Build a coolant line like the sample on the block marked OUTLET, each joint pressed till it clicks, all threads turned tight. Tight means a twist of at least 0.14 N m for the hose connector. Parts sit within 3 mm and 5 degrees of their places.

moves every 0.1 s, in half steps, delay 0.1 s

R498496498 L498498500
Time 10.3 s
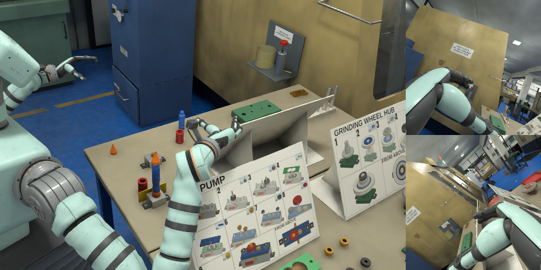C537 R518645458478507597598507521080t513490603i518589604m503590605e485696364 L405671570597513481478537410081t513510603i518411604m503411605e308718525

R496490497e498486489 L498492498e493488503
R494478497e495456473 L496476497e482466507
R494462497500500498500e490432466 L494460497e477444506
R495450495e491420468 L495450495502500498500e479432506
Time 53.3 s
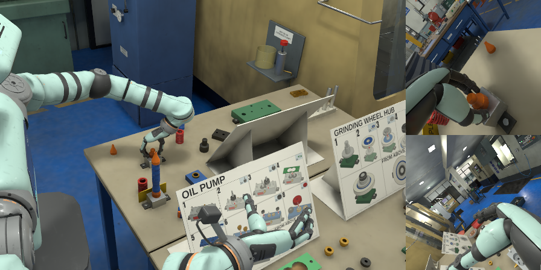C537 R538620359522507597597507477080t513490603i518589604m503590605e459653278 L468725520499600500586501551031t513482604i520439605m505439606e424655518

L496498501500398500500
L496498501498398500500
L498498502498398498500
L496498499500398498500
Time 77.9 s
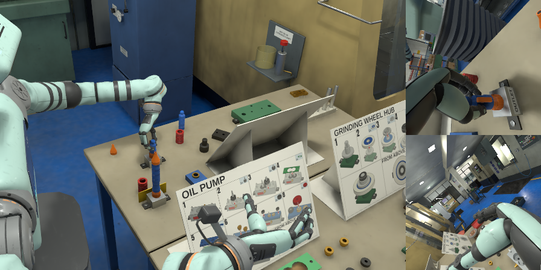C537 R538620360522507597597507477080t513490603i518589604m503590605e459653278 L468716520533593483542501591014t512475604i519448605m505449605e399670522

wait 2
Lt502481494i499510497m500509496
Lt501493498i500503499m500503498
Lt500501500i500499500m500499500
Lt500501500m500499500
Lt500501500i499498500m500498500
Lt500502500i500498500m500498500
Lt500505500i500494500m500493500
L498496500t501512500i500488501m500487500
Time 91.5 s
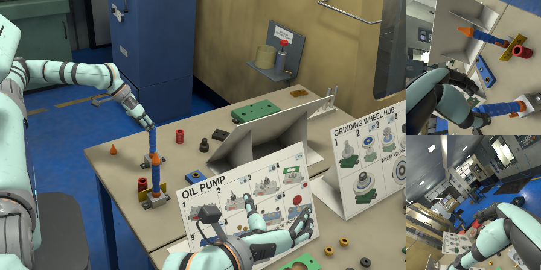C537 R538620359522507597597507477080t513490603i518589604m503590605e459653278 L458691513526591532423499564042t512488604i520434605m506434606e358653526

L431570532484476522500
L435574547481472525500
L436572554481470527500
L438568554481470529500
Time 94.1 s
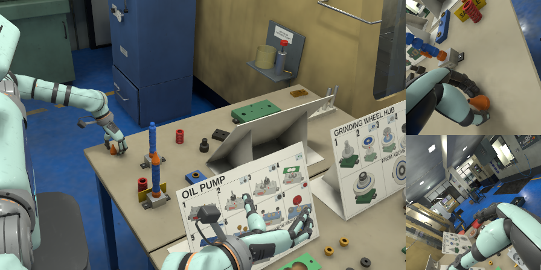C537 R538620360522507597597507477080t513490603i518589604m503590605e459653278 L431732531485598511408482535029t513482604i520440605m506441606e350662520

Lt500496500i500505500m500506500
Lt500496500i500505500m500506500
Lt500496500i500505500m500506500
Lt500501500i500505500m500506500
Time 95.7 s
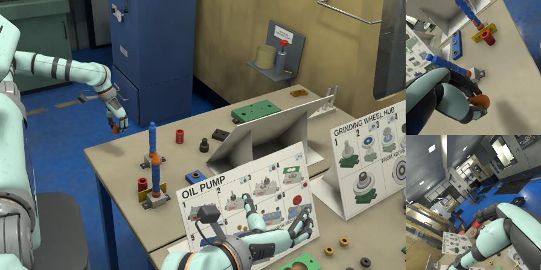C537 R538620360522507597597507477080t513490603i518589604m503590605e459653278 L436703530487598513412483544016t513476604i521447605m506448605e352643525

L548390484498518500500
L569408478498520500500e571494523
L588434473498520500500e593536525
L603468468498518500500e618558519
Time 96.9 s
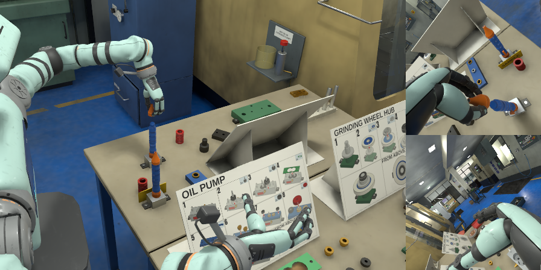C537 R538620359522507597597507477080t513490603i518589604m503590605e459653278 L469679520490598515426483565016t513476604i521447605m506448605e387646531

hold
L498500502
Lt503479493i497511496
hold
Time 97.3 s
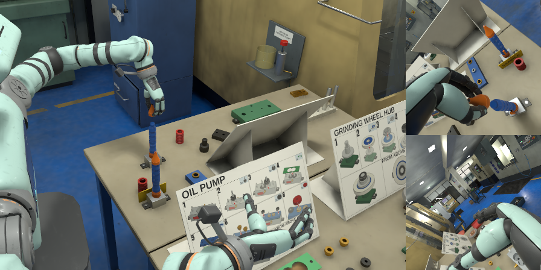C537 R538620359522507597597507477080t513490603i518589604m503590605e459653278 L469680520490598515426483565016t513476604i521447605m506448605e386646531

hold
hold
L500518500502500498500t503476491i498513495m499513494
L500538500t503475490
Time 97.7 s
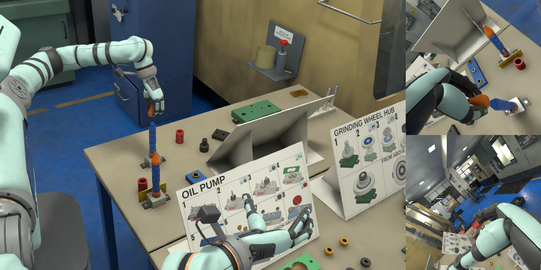C537 R538620360522507597597507477080t513490603i518589604m503590605e459653278 L469680520491598515426483565016t513476604i519447605m506448605e386646531

L498538500502500498500
L496530499t503474490
L496522499
L498516500m498513493
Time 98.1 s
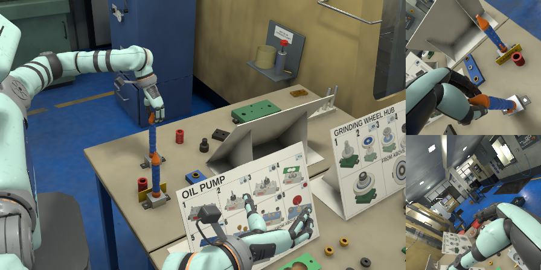C537 R538620360522507597597507477080t513490603i518589604m503590605e459653278 L469688520491598517426482565016t514476604i519447605m506448606e385650531

L498514500
L498518502
L499522504500500500500
L499524504
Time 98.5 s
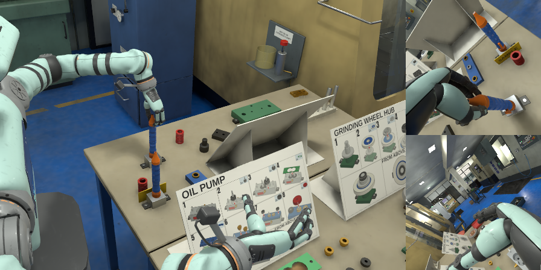C537 R538620359522506597597507477080t513490603i518589604m503590605e459653278 L469690520492598517426483565016t513477604i519448605m505449605e385652530

L497524504
hold
hold
L495504505
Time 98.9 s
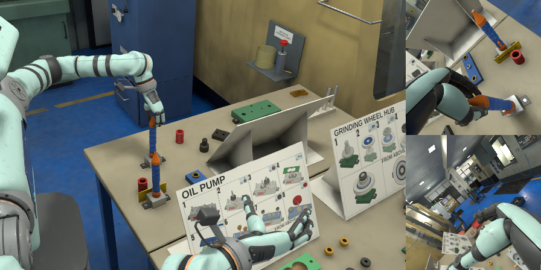C537 R538620359522506597597507477080t513490603i518589604m503590605e459653278 L469691520492598517426483565016t513477604i519448605m504450604e385653530

L495494505
L497494504
hold
hold
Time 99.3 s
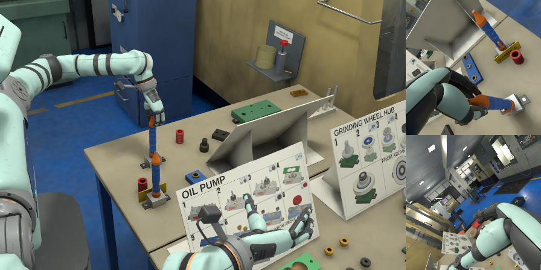C537 R538620360522507597597507477080t513490603i518589604m503590605e459653278 L469691520492598517426483565016t513477604i519448605m504449605e385652530

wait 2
Lt502474490
Lt501480494i499510497m500510496
Lt500493498i500503499m500503499
Lt500501500i500499500m500499500
Lt500501500i500499500
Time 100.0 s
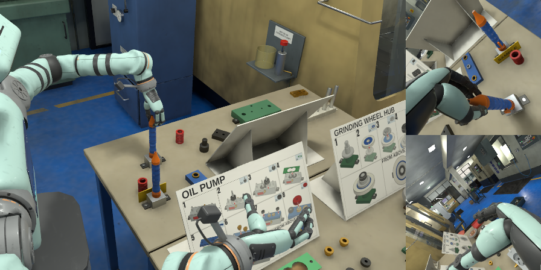C537 R538620360522507597597507477080t513490603i518589604m503590605e459653278 L469691520492598517426483565017t513477604i520447605m504449605e385652530

Lt500502500i499498500m500498500
Lt500502500i500498500m500498500
Lt500505500i500494500m500492500
Lt500510500i500489500m500487500
Lt500511500i500487500m501485500
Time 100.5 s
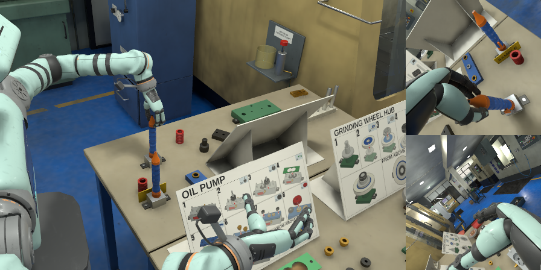C537 R538620360522507597597507477080t513490603i518589604m503590605e459653278 L469691520492598517426483565024t513480604i519444605m504445605e385652530

hold
Li501495500
Li501498500
hold
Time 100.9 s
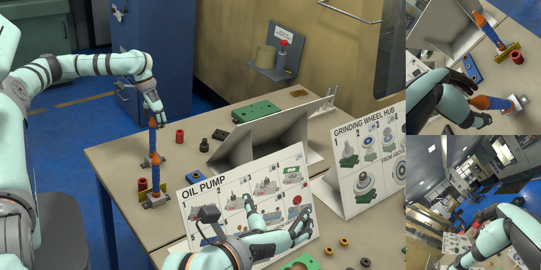C537 R538620360522507597597507477080t513490603i518589604m503590605e459653278 L469691520492598517426483565048t513491604i520431605m505430605e385652530

hold
hold
L498496500
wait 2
L498492498
L499468494
L502446490
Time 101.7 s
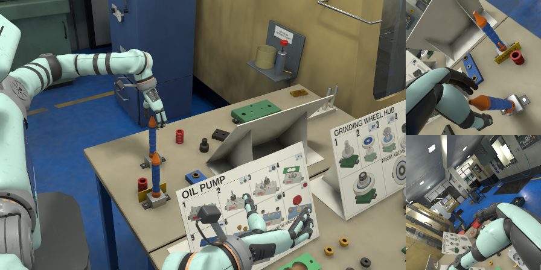C537 R538620360522507597597507477080t513490603i518589604m503590605e459653278 L469689520492598517426483565048t513491604i520431605m505430605e385651530

L504438489
L502444490
L501466494
hold
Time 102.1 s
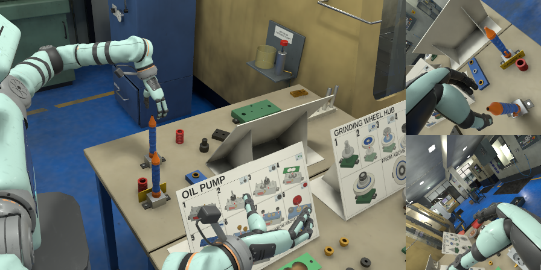C537 R538620359522507597597507477080t513490603i518589604m503590605e459653278 L470678518492598517426482565048t513491604i520431605m505430605e387645531

L498496500
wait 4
L496498497
hold
hold
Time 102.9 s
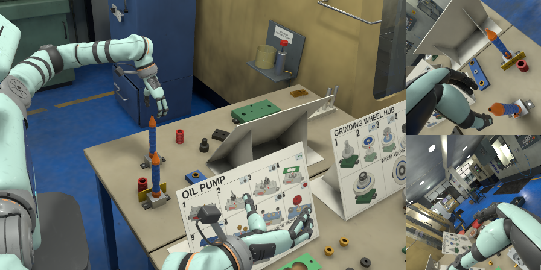C537 R538620360522507597597507477080t513490603i518589604m503590605e459653278 L470677517492598517426483565048t513491604i520431605m505430605e387644531

hold
L479492517503494494500
L457488535506486487500
L434484553508478479500e399472494
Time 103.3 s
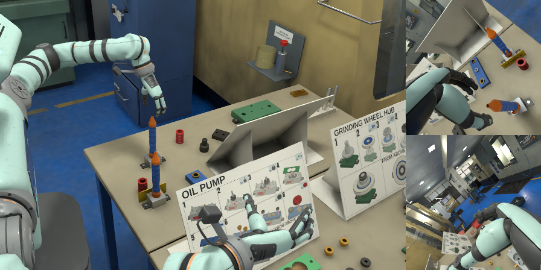C537 R538620360522507597597507477080t513490603i518589604m503590605e459653278 L466676521496598519422485561048t513491604i520431605m505430605e379642532

L419480565510474475500
L420480563512476476500e387468476
L427482558512478480500e406524471
L440486550509480483500
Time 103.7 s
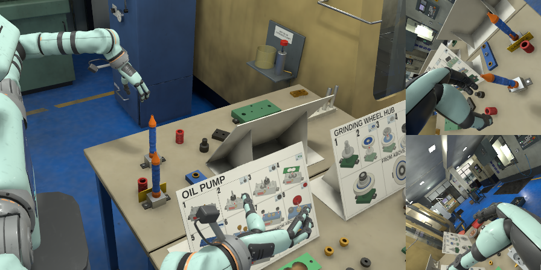C537 R537620359522506597597507477080t513490603i518589604m503590605e459653278 L450672535510596527411496545048t513491604i520431605m505430605e355639527

L454490541508482487500
L473498524
L490498508
hold
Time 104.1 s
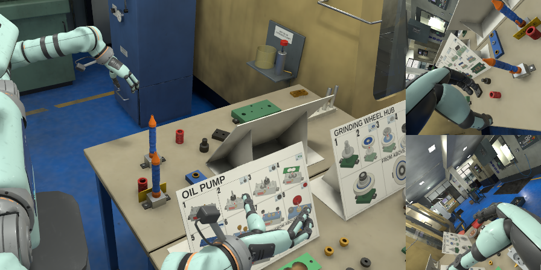C537 R538620360522507597597507477080t513490603i518589604m503590605e459652278 L444671541513594532407500538048t513491604i520431605m505430605e348645523

hold
hold
hold
hold
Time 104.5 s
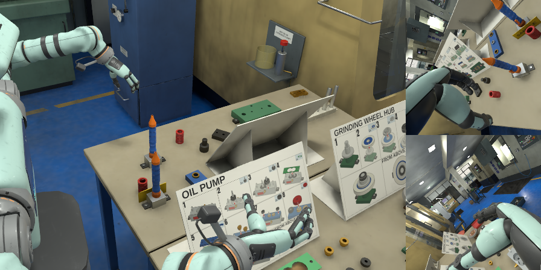C537 R538620360522507597597507477080t513490603i518589604m503590605e459652278 L444671541513594532407500537048t513491604i520431605m505430605e348645523

hold
hold
hold
hold
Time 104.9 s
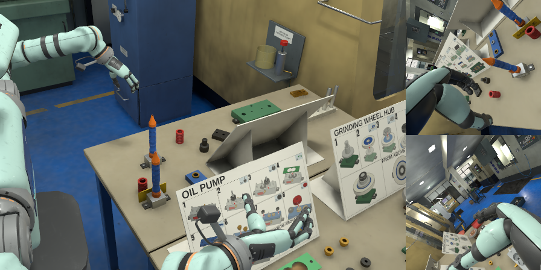C537 R538620360522507597597507477080t513490603i518589604m503590605e459652278 L444671541513594532407500537048t513491604i520431605m505430605e348645523

done
